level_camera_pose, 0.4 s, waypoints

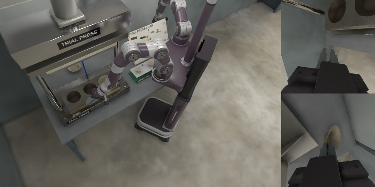R 237 1307 1591, -6 98 21, -27 -22 94, 8. L -269 1145 615, -67 70 -24, 66 71 23, 15. Base. Camera 2209, 6 85 52, 100 -7 0
R559827648494598521473478594008 L433786404433570476566571523015 B500500500

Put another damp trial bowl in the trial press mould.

R535804632486596526453471583000 L455783382440570461558571539015
